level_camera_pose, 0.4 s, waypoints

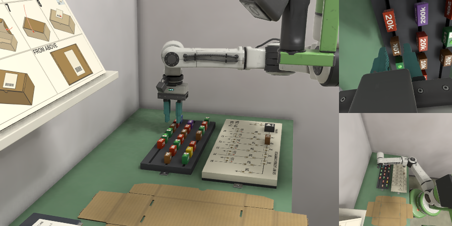R 12 490 1477, 0 100 0, 97 0 -26, 29. Base. Camera 530, 0 30 95, 100 0 0
R503623619500600500597500474029 B500500500

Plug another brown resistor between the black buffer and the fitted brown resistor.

R503629619500600500597500475029
